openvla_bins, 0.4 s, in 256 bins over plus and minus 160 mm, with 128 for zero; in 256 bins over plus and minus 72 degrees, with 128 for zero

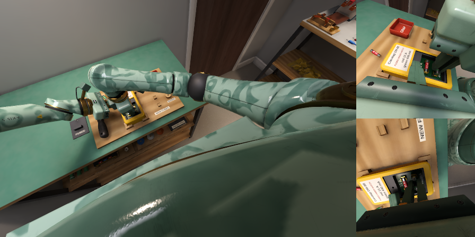R -211 -32 536, 0 41 91, 49 79 -36, 9. L -260 -72 550, 68 -21 71, 58 75 -33, 0. Camera 535, 0 -41 -91

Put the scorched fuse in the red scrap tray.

128 127 126 128 128 128 0 128 128 128 128 128 128 0
